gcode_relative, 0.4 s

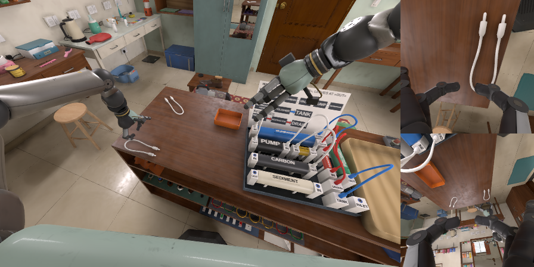R 542 -142 1180, 20 57 -79, -90 42 7, 24, tips 0 -22 129, 23 103 129, 0 20 130, -23 103 129. L 580 382 888, 7 -3 -100, -97 22 -7, 24, tips 0 22 129, 23 -103 129, 0 -20 130, -23 -102 129. Base. Head 6 50. Camera 131 8 1474, 63 6 -77, 10 -100 0

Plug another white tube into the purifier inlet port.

T1 G91 G1 X0.0 Y0.5 Z0.0
T2 G91 G1 X0.5 Y16.8 Z-51.3 A0.4 B1.0 C-0.1 S24.1
